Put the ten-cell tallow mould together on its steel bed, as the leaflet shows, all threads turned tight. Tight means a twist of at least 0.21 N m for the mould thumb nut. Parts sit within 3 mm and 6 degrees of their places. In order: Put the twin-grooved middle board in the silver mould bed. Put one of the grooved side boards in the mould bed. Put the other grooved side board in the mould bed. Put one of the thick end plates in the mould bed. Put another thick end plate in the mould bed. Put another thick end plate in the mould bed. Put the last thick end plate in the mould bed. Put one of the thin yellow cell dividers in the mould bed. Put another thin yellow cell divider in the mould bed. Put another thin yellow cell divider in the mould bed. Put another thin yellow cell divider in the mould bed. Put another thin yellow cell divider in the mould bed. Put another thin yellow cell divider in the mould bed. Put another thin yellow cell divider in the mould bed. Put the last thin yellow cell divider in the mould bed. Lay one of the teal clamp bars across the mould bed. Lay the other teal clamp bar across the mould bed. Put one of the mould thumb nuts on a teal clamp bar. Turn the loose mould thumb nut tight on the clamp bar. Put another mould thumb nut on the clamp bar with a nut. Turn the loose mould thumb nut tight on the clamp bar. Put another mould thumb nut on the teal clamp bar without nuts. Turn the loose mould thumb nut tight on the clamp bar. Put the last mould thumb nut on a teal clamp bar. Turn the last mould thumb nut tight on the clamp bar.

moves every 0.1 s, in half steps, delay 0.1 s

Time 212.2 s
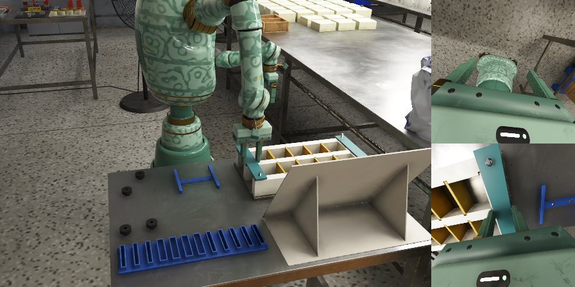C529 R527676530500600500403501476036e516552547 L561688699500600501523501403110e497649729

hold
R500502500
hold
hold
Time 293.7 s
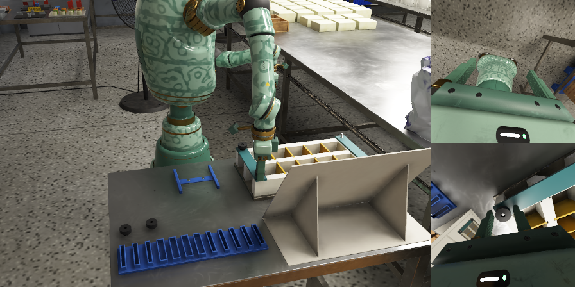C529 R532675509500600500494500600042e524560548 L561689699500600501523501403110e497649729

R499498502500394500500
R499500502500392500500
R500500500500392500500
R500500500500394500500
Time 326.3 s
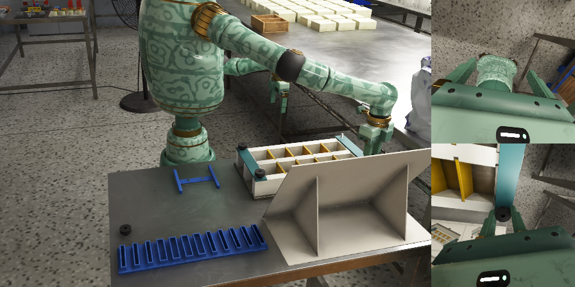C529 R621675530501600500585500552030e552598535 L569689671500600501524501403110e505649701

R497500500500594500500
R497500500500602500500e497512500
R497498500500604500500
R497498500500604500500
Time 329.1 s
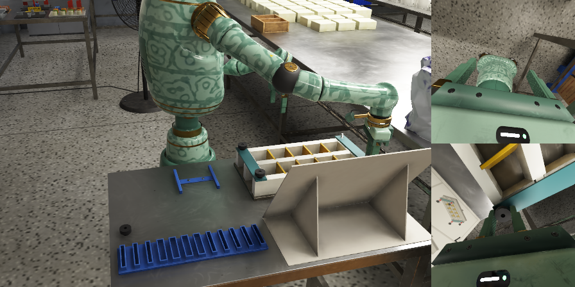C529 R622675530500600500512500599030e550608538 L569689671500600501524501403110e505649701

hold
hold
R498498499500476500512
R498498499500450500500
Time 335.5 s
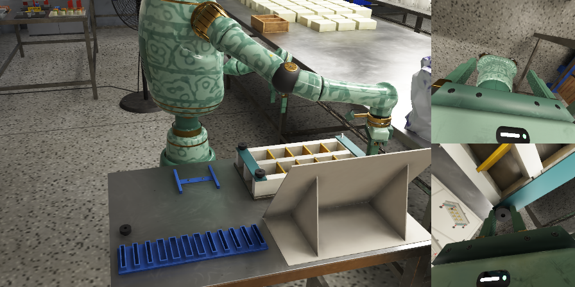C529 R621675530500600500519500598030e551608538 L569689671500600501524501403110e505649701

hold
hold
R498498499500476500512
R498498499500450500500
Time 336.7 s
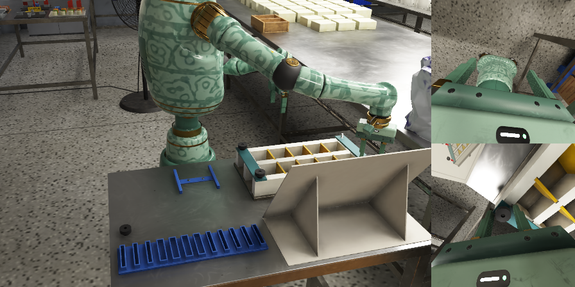C529 R621675530500600499406500534042e551605537 L569689671500600501524501403110e505649701

R498498499500396500500
R498498499500396500500
R500498500500396500500
R499500502500398500500
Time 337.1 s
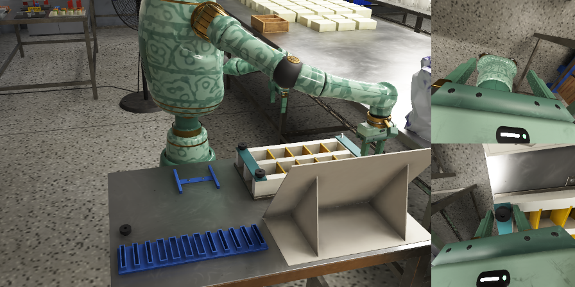C529 R621675529500600499410500456042e551603536 L569689671500600501524501403110e505649701

R499500502500398500500
R500498500500396500500
R498498499500396500500
R498498499500398500500
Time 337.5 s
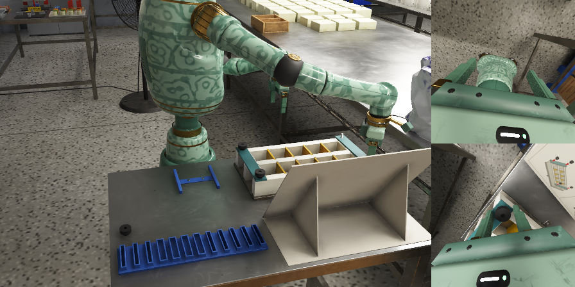C529 R621675530500600499469499405042e551602536 L569689671500600501524501403110e505649701

R500498500500398500500
R500500500500396500500
R499500502502396501500
R498498499502398501500
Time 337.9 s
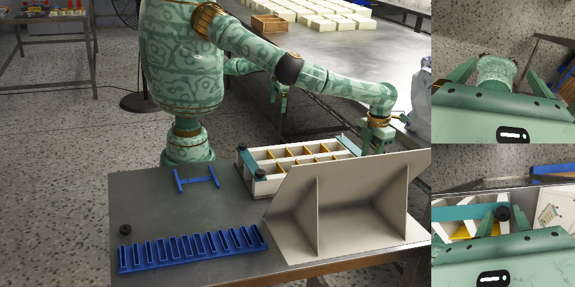C529 R621675529500600499546499411042e552601535 L569689671500600501524501403110e505649701

R498498499500398500500
R500498500500396500500
R500498500500396500500
R500498500500398500500
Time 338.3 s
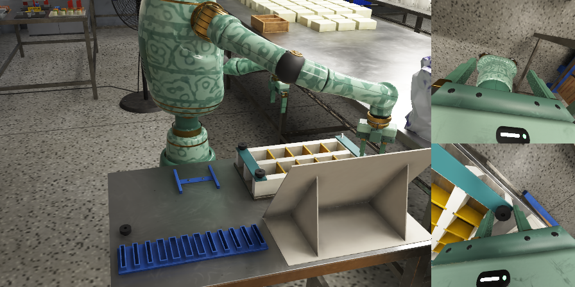C529 R621675529500600500596500471042e552600536 L569689671500600501524501403110e505649701

R497500500500398500500
R499500502500400500500
R500498500500418500500
R500498500500446500479
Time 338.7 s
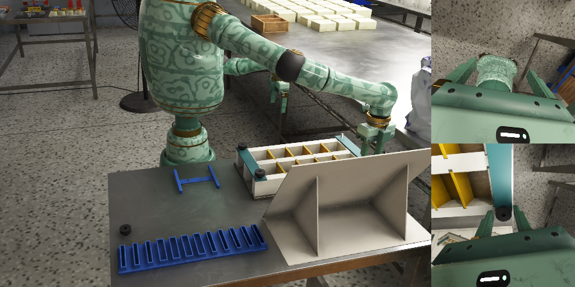C529 R621675529500600499589500545042e552599535 L569689671500600501524501403110e505649701

R500500500500492500500
R499500502502536501500
R497500500500572500500
R497500500500594500500
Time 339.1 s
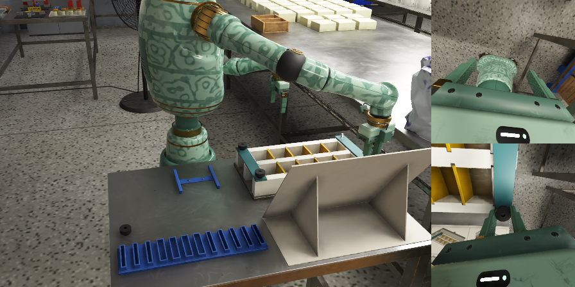C529 R621675530500600500591500541030e552598536 L569689671500600501524501403110e505649701

R497500500500602500500e497512500
R497500500500604500500
R497500500500604500500
R498500499500604500500
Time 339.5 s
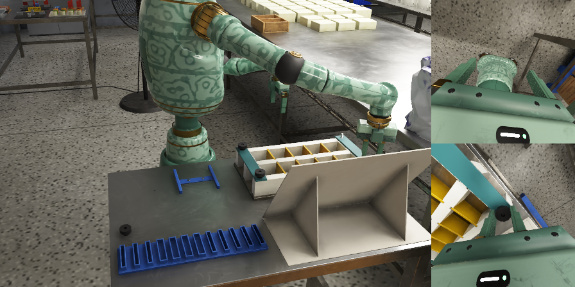C529 R621675529500600500593500465030e552600535 L569689671500600501524501403110e505649701

R498500499500604500500
R500500500500604500500
R500500500500604500500
R500500500500602500500
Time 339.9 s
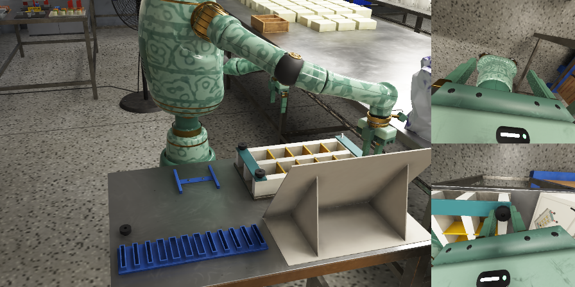C529 R621675530500600500539500408030e552601536 L569688671500600501524501403110e505649701

R498500499500602500500
R498500499500604500500
R500500500500604500500
R500500500500604500500
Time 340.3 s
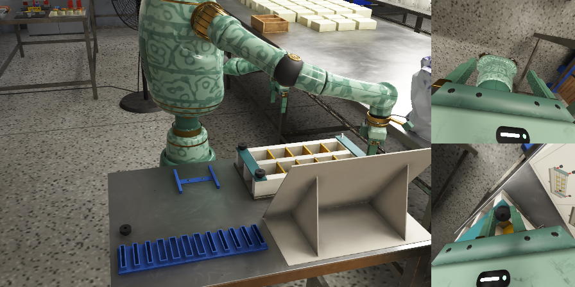C529 R621675530500600500462500408030e551602536 L569689671500600501524501403110e505649701

R500500500500604500500
R498500499500602500500
R498500499500602500500
R500500497500604500500
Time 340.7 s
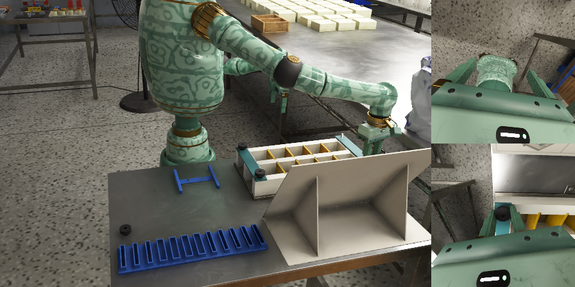C529 R621675530500600500407500462030e551603536 L569689671500600501524501403110e505649701

R500500497500604500500
R500500497500604500500
R498500499500604500500
R499500502500604500490e499514504
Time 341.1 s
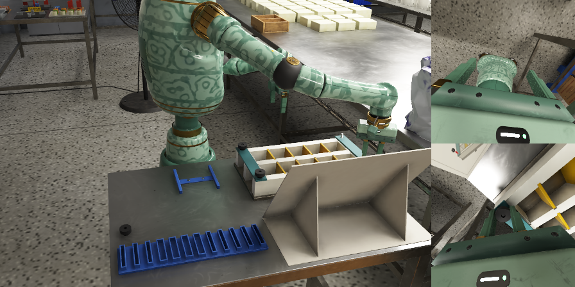C529 R621675529500600500409500540029e551605537 L569688671500600501524501403110e505649701

R500500500499604502500
R500500500500600500500
R500498500501460498500
hold
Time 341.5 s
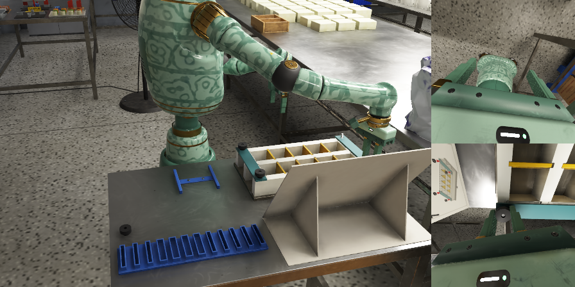C529 R621675529500600500449500586029e550607537 L569689671500600501524501403110e505649701

hold
hold
hold
R500498500500508500500
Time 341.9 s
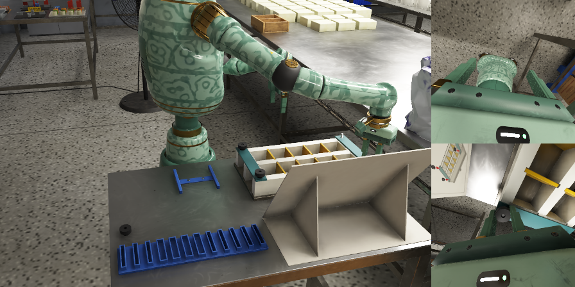C529 R621675529500600500426500567029e550606537 L569689671500600501524501403110e505649701

R500498500500518500500
R500498500500524500500
R500498500500524500500
R500498500500516500500
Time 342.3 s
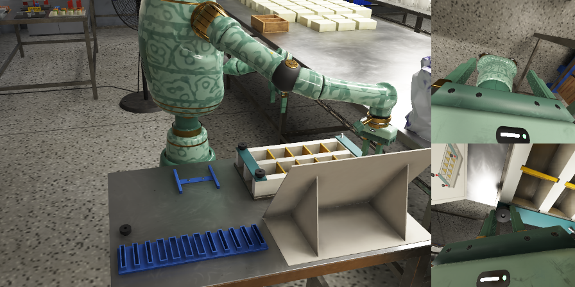C529 R621675529500600500434500575029e550606537 L569689671500600501524501403110e505649701

hold
hold
R500498500500504500515
hold
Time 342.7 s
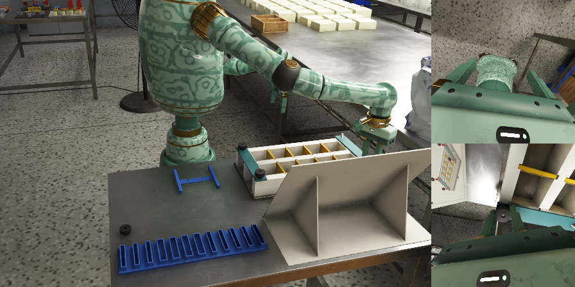C529 R621675529500600500437500578030e550606537 L569689671500600501524501403110e505649701

R499500502
hold
R499492502
R500476500
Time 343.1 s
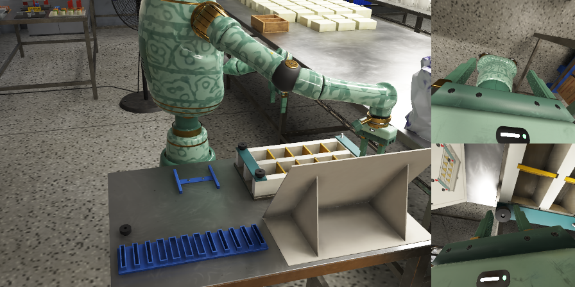C529 R621675530500600500438500579044e550606537 L569689671500600501524501403110e505649701

R500468500
R497472500
R497482500
hold
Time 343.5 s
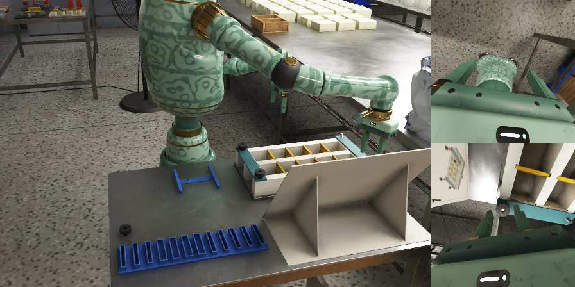C529 R621669530500600500438500579044e550604535 L569689671500600501524501403110e505649701

hold
hold
R500498500 B496502500
B485507499
B473512498
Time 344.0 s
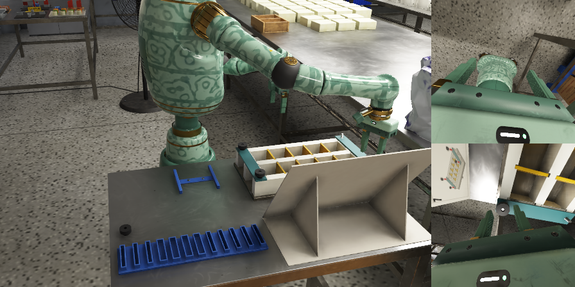C529 R621669530500600500438500579044e549604535 L568689671499600501524501403110e504649701

B467515497
B469513498
B481508499
hold
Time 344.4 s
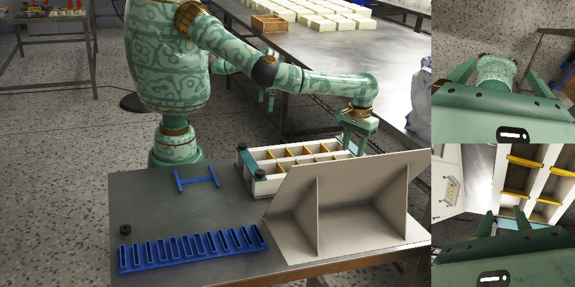C529 R605668531501600500439501579044e534604537 L554688673500600501523501403110e491649703

hold
hold
hold
R472496492500492500500
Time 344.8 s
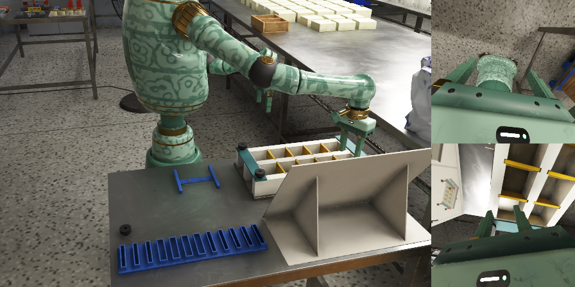C529 R605669531500600500439500579044e533604537 L553689673499600501523501403110e489649704

R450502481500484500500
R422502468500472500500
R397500460500462500500
R384498457502454501500
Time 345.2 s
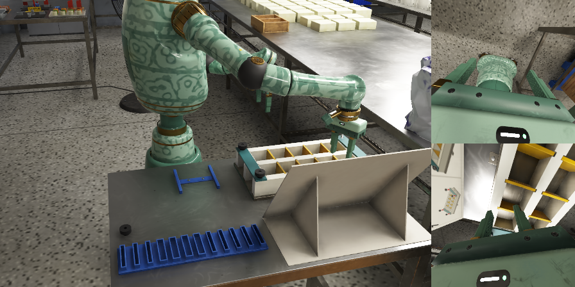C529 R594669527500600499429501571044e523602528 L553689673499600501523501403110e489649704

R382498457502448501500
R382500457502444501500
R382498457502440501500
R382498457502438501500
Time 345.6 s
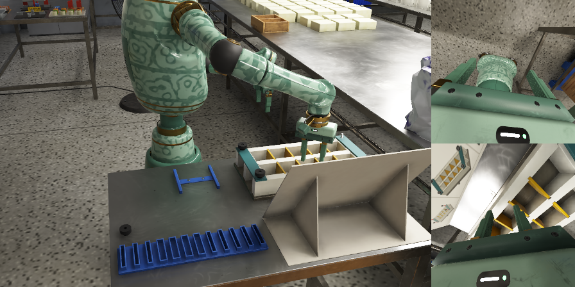C529 R569669518501600499408501539044e504583515 L553689673499600501523501403110e489649704

R380498456502436501500e453412500
R380498456502434501500
R381500454502432501500
R381500454502432501500
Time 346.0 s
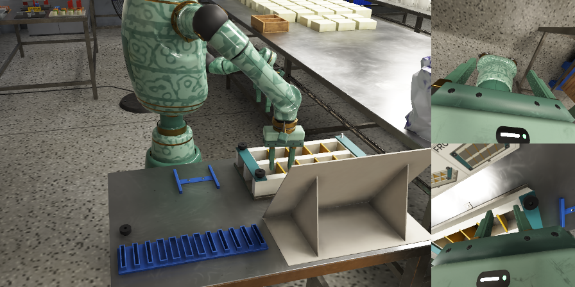C529 R543669508501600499400501490044e493562515 L553689673499600501523501403110e489649704

R384498457502430501500
R384498457500430500500
R384500457500430500500e431486504
R383500456500430500500e424498503
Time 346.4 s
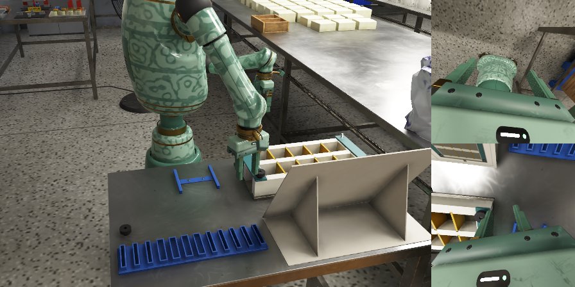C529 R517669498501600500419501441044e482554516 L553689673499600501523501403110e489649704

R383500456500430503500e418504507
R383498456499432502500
R384498457500434500500
R384498457500434500500
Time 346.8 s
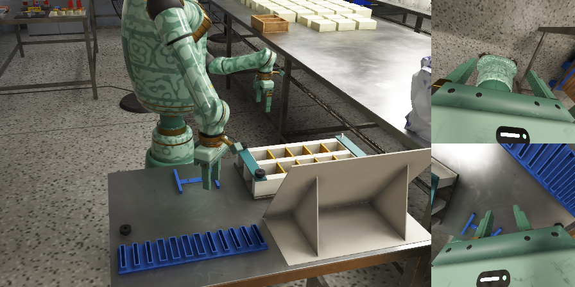C529 R492669488501600500460500409044e464554517 L553689673500600501523501403110e489649704

R386500455499436502500
R383500456499440502500
R387498457500444500500
R399498461500446500500
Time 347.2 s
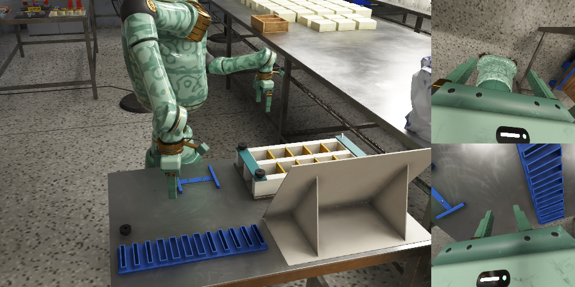C529 R466669478500600500506500400044e446560522 L553688673500600501523501403110e489649704

R415500467499450502500
R433504474499460502500
R447508479500472500500
R453520481500486500500
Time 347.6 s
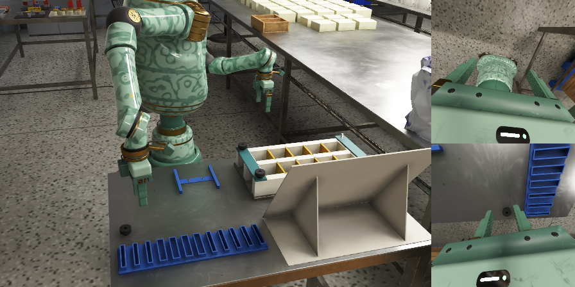C529 R446670471501600500542500409044e437568525 L553688673500600501523501403110e489649704

R455534482
R468548486
R479554490
R491548495
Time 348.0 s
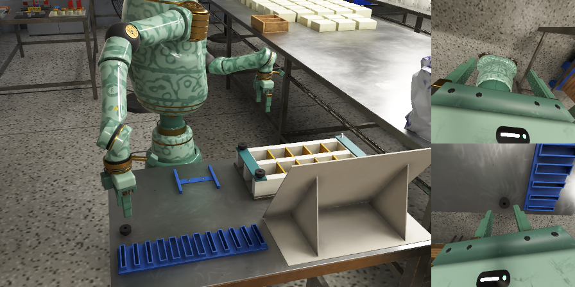C529 R437677467501600501547500412044e436579525 L553688673500600501523501403110e489649704

R498534499
R500516500
R500504500
hold
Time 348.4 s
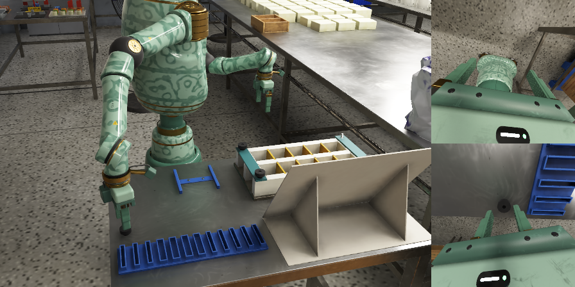C529 R436685467501600501547500412044e437587524 L553688673500600501523501403110e489649704

hold
hold
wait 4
R503518500
R506534500499500502500
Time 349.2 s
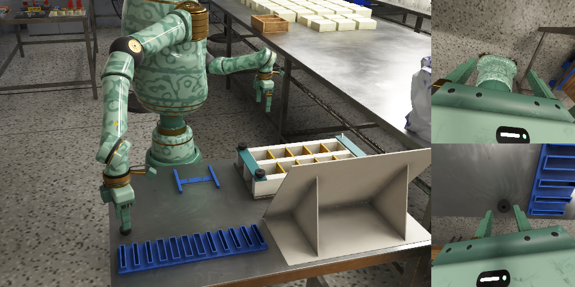C529 R436686467500600500547500412044e437587524 L553688673500600501523501403110e489649704

R504536498
R501530498
R500516500
R499504502500500500460
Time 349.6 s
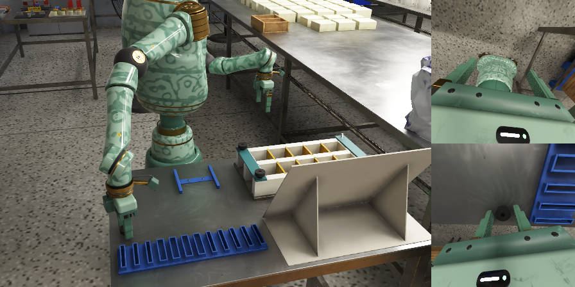C529 R437693466500600500547500412044e440594524 L553688673500600501523501403110e489649704

R499500502500500500460
R500500500500500500471
hold
R500496500
R500474500
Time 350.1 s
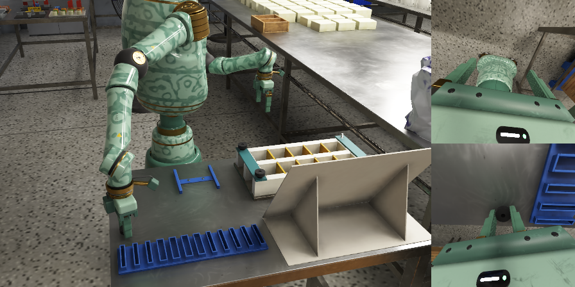C529 R437693466500600500547500412029e440594524 L553688673500600501523501403110e489649704

R499448502
R499426502
R500416503
R506412505
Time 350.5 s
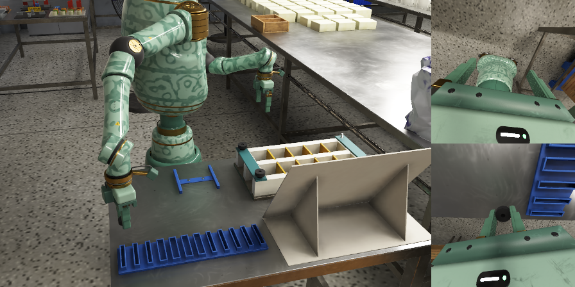C529 R437683466500600500547500412029e437584524 L553688673500600501523501403110e489649704

R516416509
R550442521501492498500e497438510
R582470536501484498500
R604488544500480500500
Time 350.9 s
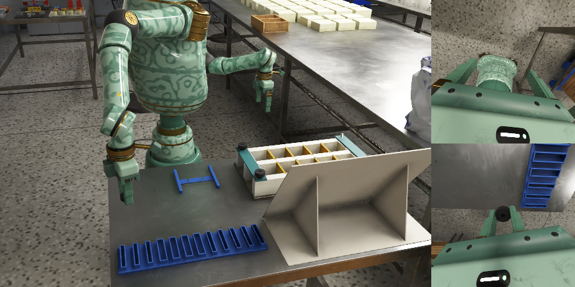C529 R442666469500600500549500413029e435568526 L553688673500600501523501403110e489649704

R615498550501478498500
R618500550501476498500
R618500550501476498500
R616500552501474498500e551484480
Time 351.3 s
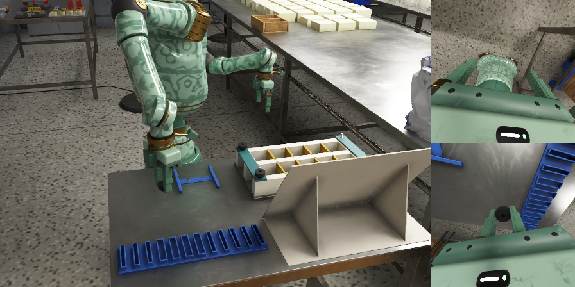C529 R466665479500600499563500423029e443558524 L553689673500600501523501403110e489649704

R618500550500472500500e554488480
R616498549500470500500
R616500552501470498500
R615500553501470498500
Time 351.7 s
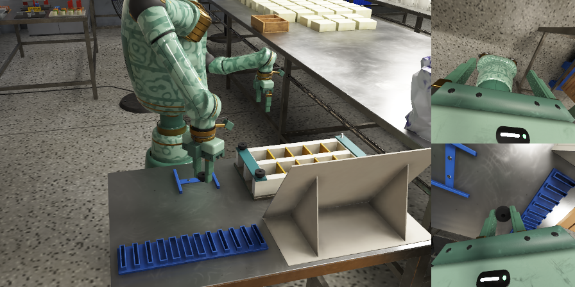C529 R492665490499600499578500438029e456555519 L553688673500600501523501403110e489649704

R612500556500470500500
R610500559500470500500e558522484
R611498561501468498500
R609498564500466497500
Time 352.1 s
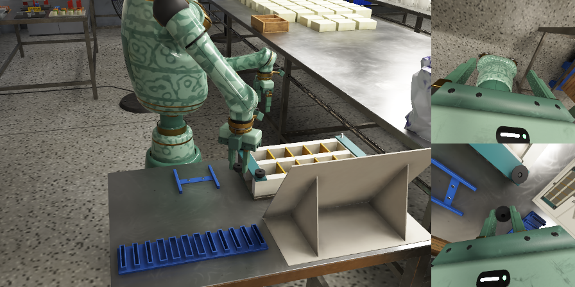C529 R518665503499600500591501458029e471557515 L553689673500600501523501403110e489649704

R606500567498466499500
R606500569500466500500
R604498572500466500500
R600498574500466500500
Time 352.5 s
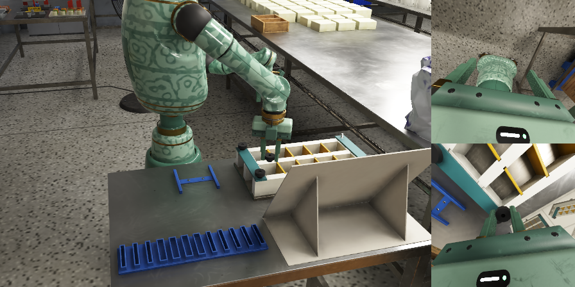C529 R542665517500600500599500483029e486565513 L553688673500600501523501403110e489649704

R598498576501468498500
R599500579500468497500
R599500579498470499500
R599498579500472500500
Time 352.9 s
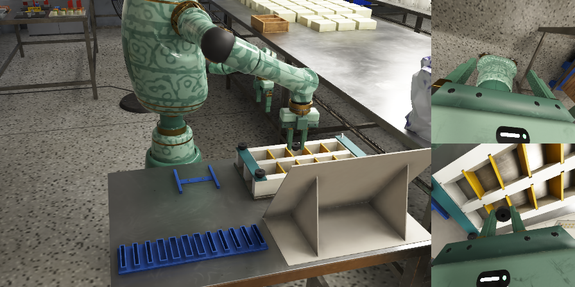C529 R564665534500600500600500508029e502580514 L553688673500600501523501403110e489649704

R599498581500472500500e588566548
R597498580498472499500
R599498579500474497500
R596500579500478497500
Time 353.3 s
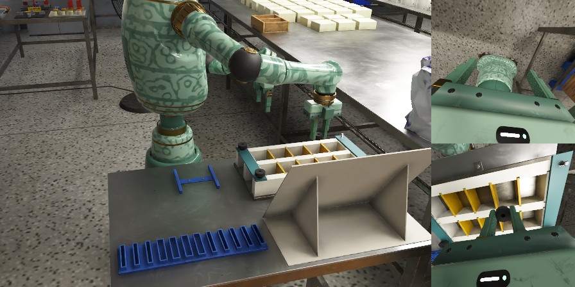C529 R586665552499600500596501530029e521596525 L553688673500600501523501403110e489649704

R593498576498480499500
R582500564498482499500
R565504550500486497500
R536514528500492497500
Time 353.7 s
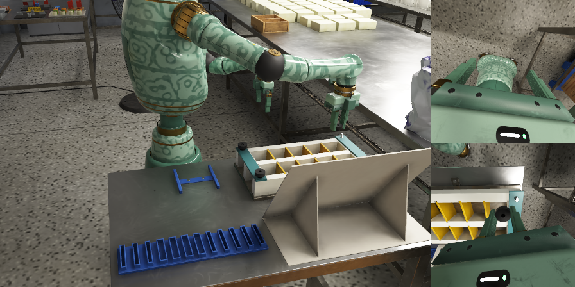C529 R606665569499600500590501544029e540601544 L553689673500600501523501403110e489649704

R515524510
R503518500
R500506497
hold
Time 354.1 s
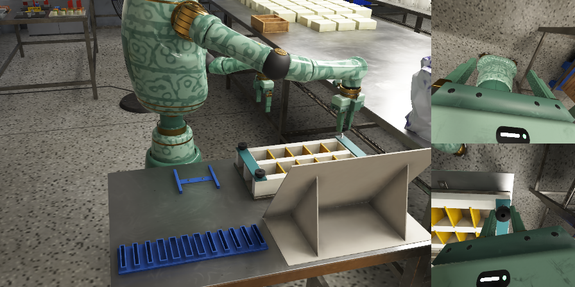C529 R611669573500600500588500547029e544602551 L553689673500600501523501403110e489649704

hold
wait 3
R500502500
R498506499
R498508499
